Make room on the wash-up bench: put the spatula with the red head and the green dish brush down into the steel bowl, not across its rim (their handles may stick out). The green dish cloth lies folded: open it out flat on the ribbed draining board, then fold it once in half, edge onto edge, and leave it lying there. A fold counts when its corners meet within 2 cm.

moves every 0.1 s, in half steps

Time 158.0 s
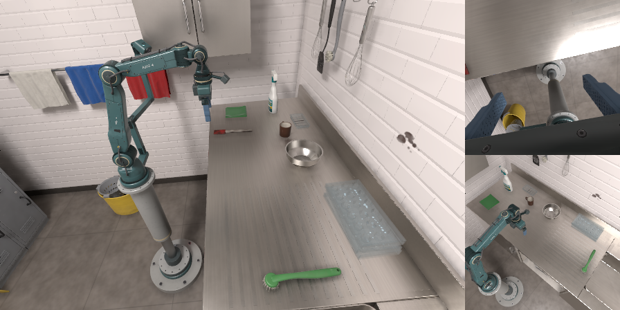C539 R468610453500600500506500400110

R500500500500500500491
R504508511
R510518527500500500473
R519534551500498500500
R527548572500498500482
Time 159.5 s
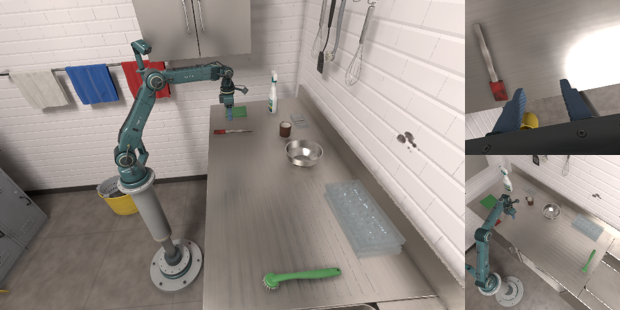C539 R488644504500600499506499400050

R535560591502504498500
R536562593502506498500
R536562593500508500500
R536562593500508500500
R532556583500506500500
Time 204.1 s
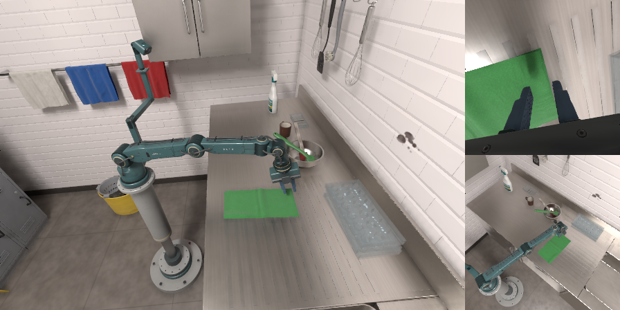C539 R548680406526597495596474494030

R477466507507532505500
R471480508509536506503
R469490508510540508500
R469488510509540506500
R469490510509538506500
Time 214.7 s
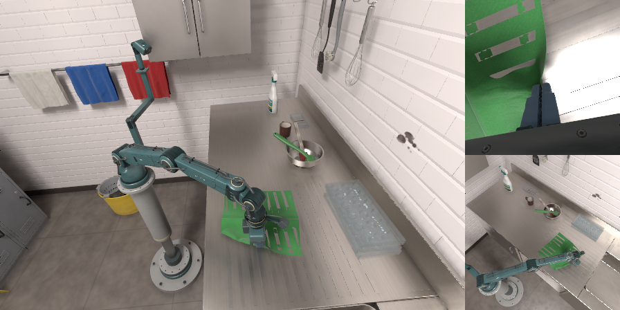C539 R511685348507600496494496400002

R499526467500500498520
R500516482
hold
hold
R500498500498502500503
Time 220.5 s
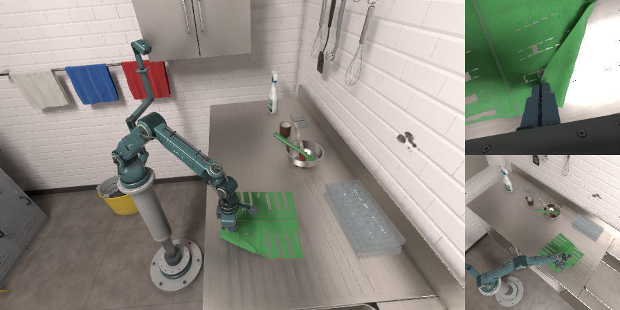C539 R488684365500600500492500400002

hold
hold
hold
R488492480500512500500
R475484460500522500500
R475484456500532500500
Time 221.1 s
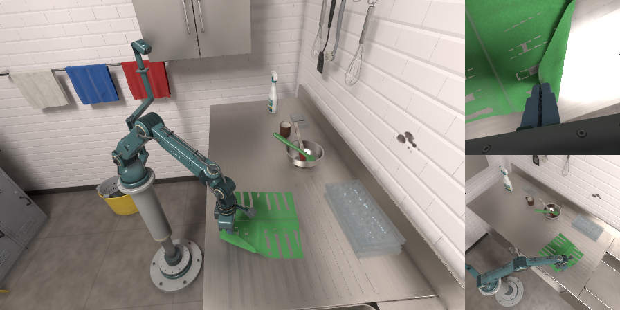C539 R485682361500600500485500401002

R483492469500536500500
R489498478500540500500
R490500484500540500500
R491500486500540500500
R493500485500540500500
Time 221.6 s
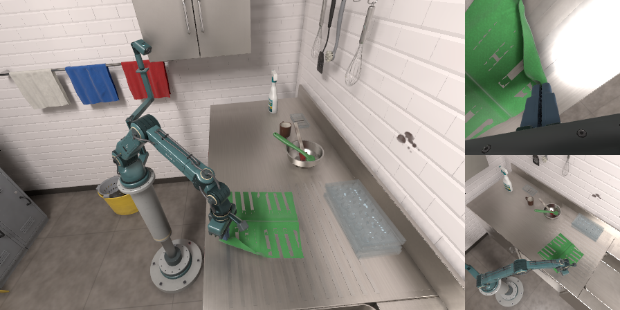C539 R482681355500600500453500412002

R493500485500540500500
R492504483500538500500
R486518474500534500500
R482532463500528500500
R482536463500520500500
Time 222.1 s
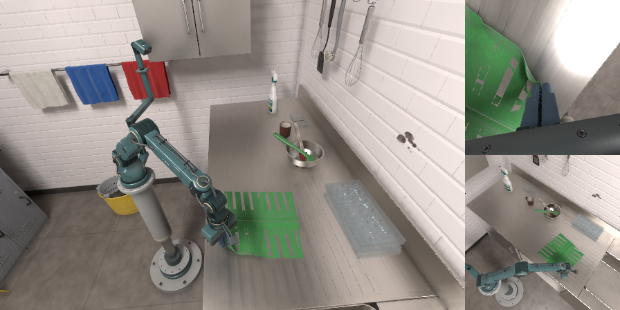C539 R479684349500600500428500430002

R486530470500510500520
R492516483500504500500
hold
R500500500
R498498500500500500503
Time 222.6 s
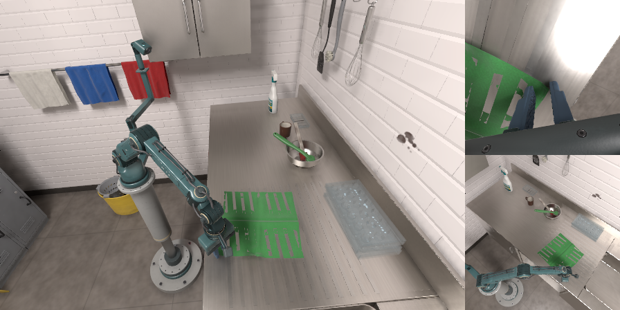C539 R477688345500600500425500434022

R498482498
R500464498500498500505
R507446496500490500500
R515440495500482500504
R526450497500474500500
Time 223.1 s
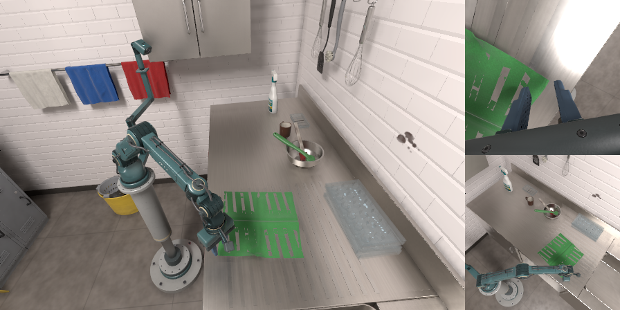C539 R478679345500600500429500429034

R534468497500466500503
R538482498500462500500
R538486496500464500504
R538490496500464500500
R538494496500462500503
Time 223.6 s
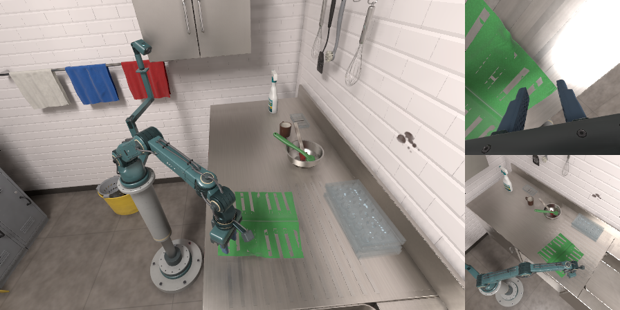C539 R487673344500600500454500411041

R538500498500462500500
R538506498500464500504
R538508496498464498500
R536510497497466496500
R530508498497472495500
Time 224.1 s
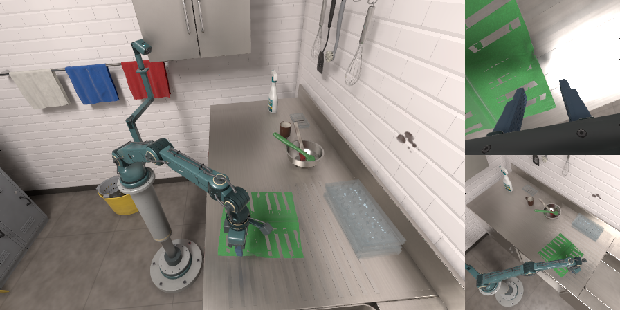C539 R497674343501600499484499401048

R522506497497478496500
R512502500
R506502501498496498500
hold
hold
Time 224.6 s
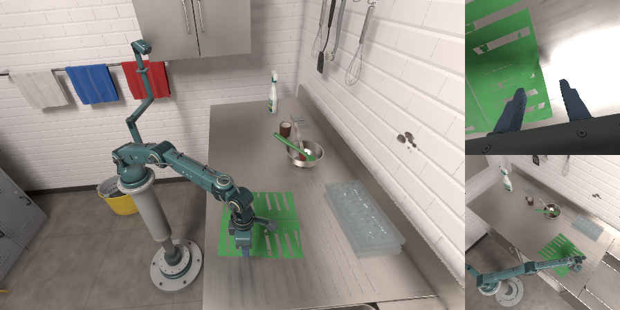C539 R500675343503600497494498400048

hold
R486510501502500502495
R470520504505502503483
R456532505505502503500
R451540508505502503477
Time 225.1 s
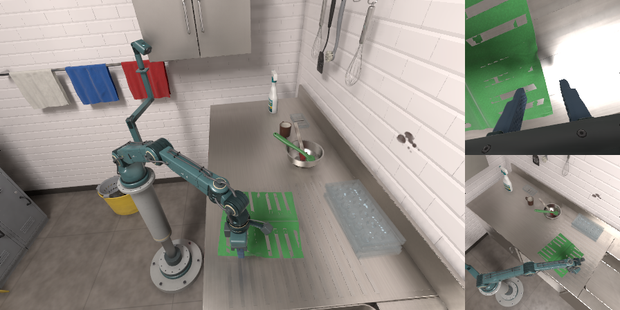C539 R495679343502600500493500400048

R453542508
R464540505502500502500
R480532504502500502500
R492524502
R498520500
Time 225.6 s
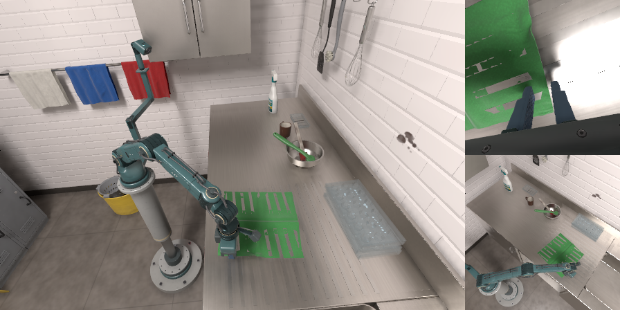C539 R487688345500600502493502400025

R500518500
R500512500
hold
hold
R500502500500500500491
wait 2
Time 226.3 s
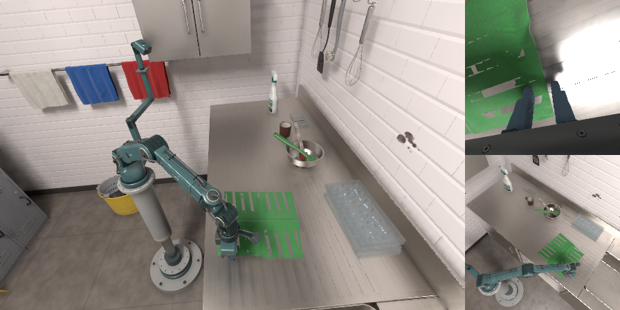C539 R487690345500600502493502400025

hold
hold
hold
R500502502500500500492
R501502504
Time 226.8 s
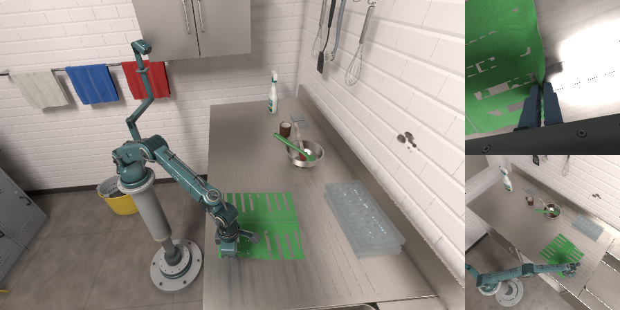C539 R487690345500600502493502400006

R501502506500500500495
R502502508
R500502510
R500502512
R500502510
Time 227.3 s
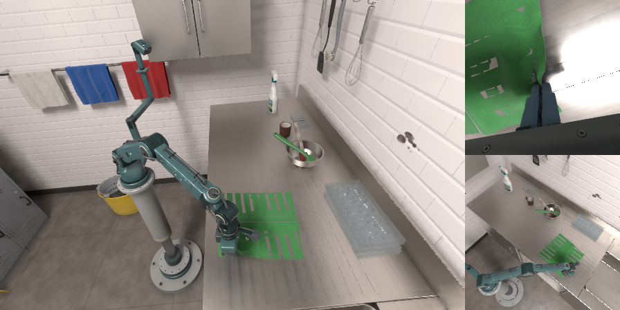C539 R488690347500600502493502400002

hold
R500500502
R500494502
R500484502
R501472504
R501468504
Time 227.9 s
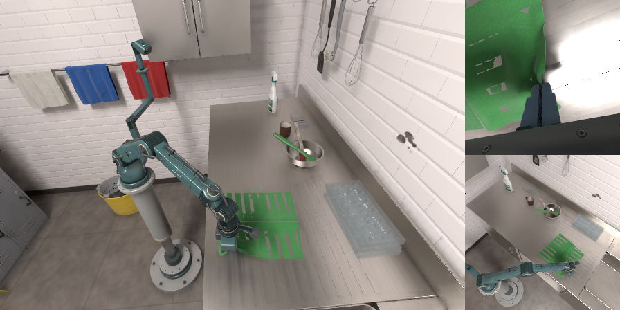C539 R488688348500600502493502400002

R501476504
hold
hold
hold
R502482508
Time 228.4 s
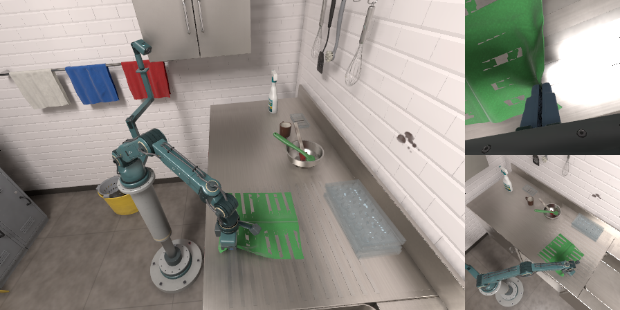C539 R488684348500600502493502400002

R502460518
R505438534
R506432548
R507432562
R505440571
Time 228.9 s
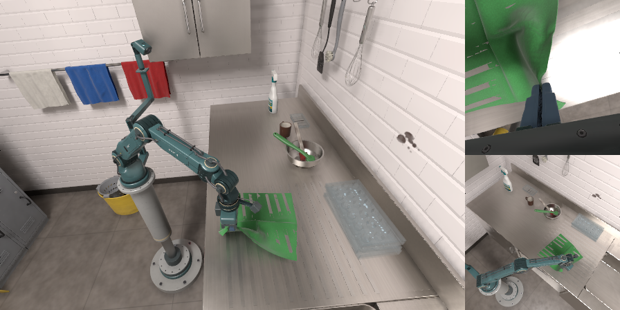C539 R489669359500600502493502400002

R504452579498498500500
R505464585
R504478589
R502490589
R501500584
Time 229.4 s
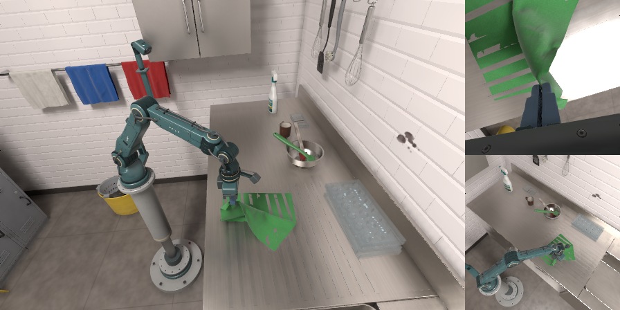C539 R490662381500600501494501400002

R499512576
R499528572500498500500
R497542574
R496552570
R497558562
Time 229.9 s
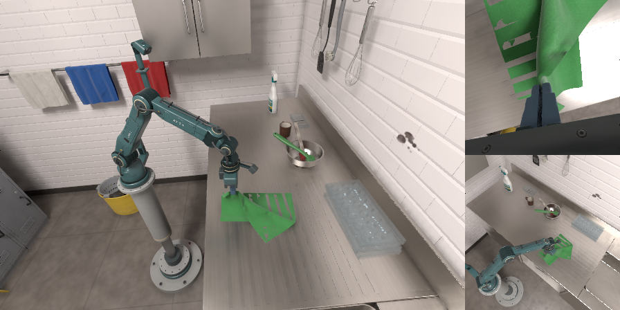C539 R490671399500600500495500400002

R497558552500500500500
R497556544
R497552533
R498550529
R499544523
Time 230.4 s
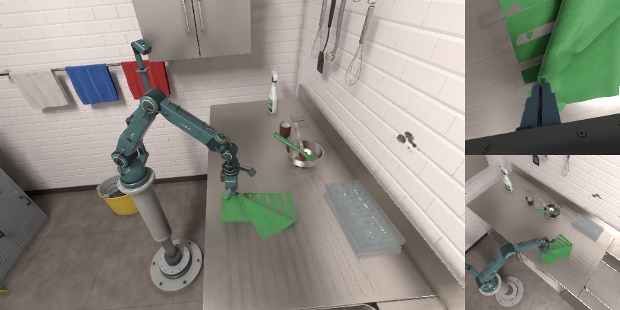C539 R489685409500600500494500400002

R498536519500500500520
R498520511
hold
hold
hold
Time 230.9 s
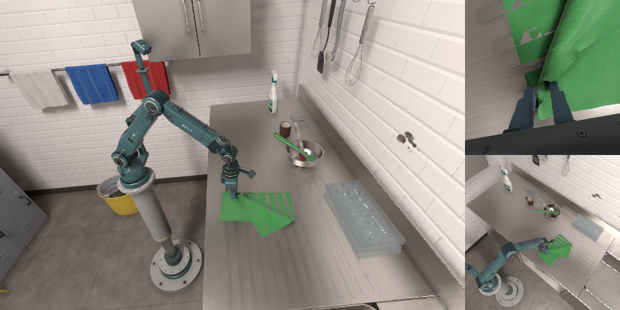C539 R489688411500600500494500400022

hold
R500496500
R500480502
R502460500500500500508
R512446479500506500500
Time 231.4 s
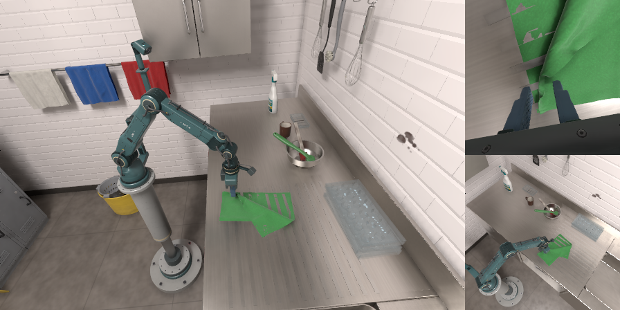C539 R489683410500600500494500400030

R523442454500512500505
R535452425500518500500
R542468409500522500504
R546484396500526502500
R548490396500526500505
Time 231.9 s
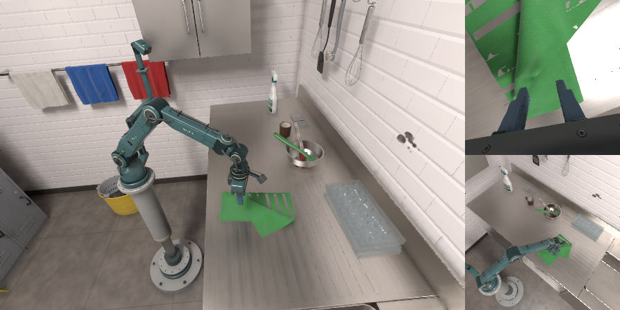C539 R499674390500600501476501403044

R549500394498526500500
R548506398498524500504
R542510409500522500500
R537510421500518498500
R530510437497514496500
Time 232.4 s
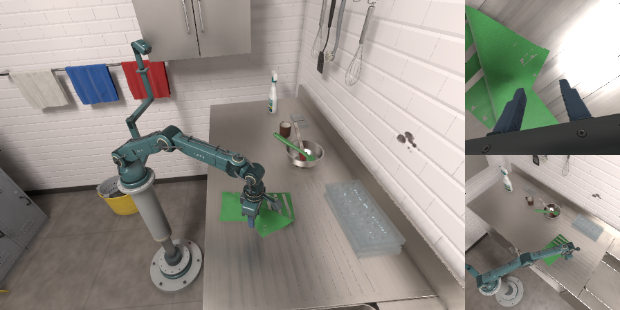C539 R509676367500600500459500409048

R523508452497512495500
R516504470497508495500
R507500486
hold
hold
hold
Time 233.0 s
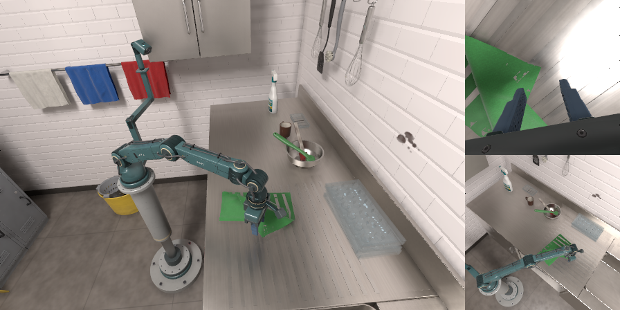C539 R512676362502600499455500411048

R508520500502492498490
R516540499504482497477
R522556497505476497500
R524558497505474497476
R516550497504482499500
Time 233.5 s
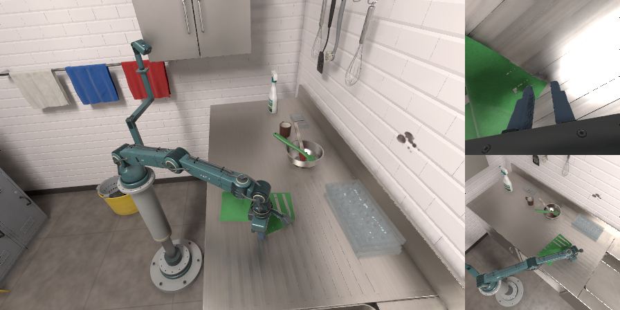C539 R516687361504600503470504405024

R506534499
R502516500500498500500
hold
R500504500
hold
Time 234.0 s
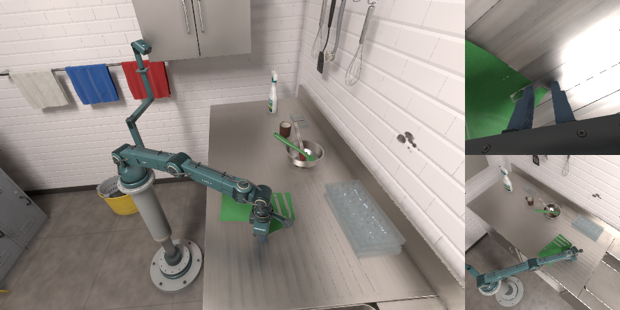C539 R516690361504600503472504404024

R500504500500500500492
hold
R500504502
hold
R500504502500502500492
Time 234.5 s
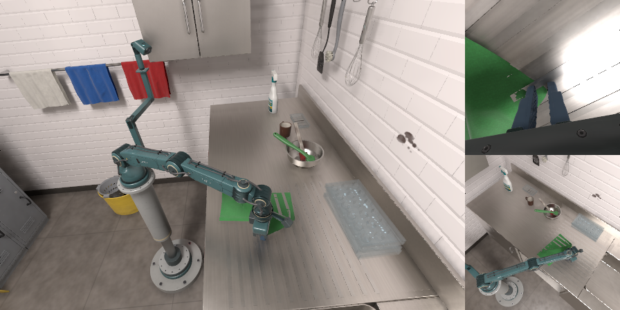C539 R516690361504600503472504404008

R503504504
R503504505500500500495
R504504509
R502504512
R502504512
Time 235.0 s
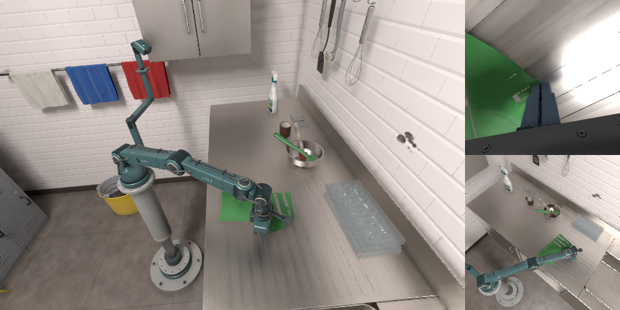C539 R517690363505600503472504404002

R502504508
hold
R501500504
R501492504
R501480504
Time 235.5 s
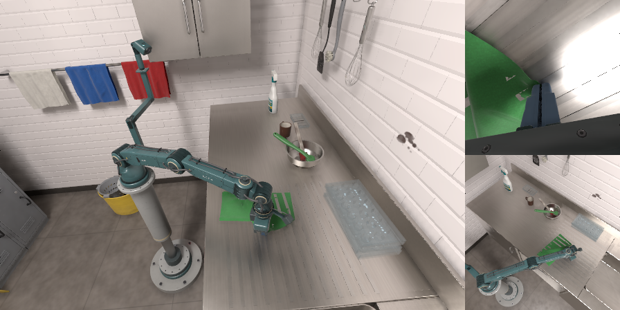C539 R517689364504600503472504404002

R501468504
R501470504
hold
hold
hold
